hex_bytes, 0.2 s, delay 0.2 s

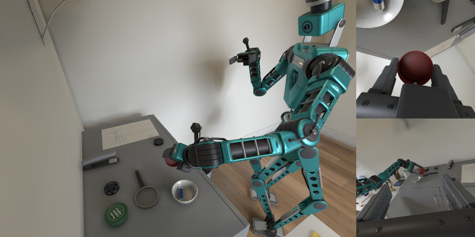R 333 170 940, -62 7 -78, -76 16 62, 94. L -26 411 456, -45 62 64, -83 -55 -6, 63. Camera 1327, -1 48 88, 100 3 0

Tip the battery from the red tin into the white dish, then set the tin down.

8008008008008008000007708378828CD8CF96A6A3
